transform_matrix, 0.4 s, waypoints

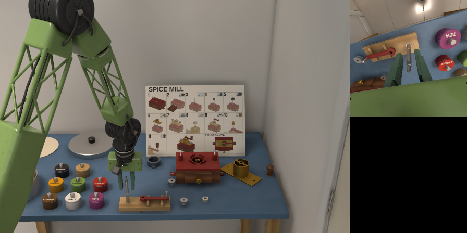R 592 3 77, 0 0 -100, -62 79 0, 29. Base. Camera -285 -900 1002, 70 55 -46, 61 -79 -1
matrix: -0.786 -0.619 -0.003 0.592 -0.619 0.786 0.000 0.003 0.002 0.002 -1.000 0.077; gripper: 0.029
base: 0.000 0.000 0.000

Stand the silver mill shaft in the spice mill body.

matrix: -0.785 -0.619 -0.004 0.592 -0.619 0.785 -0.006 0.003 0.007 -0.002 -1.000 0.077; gripper: 0.000
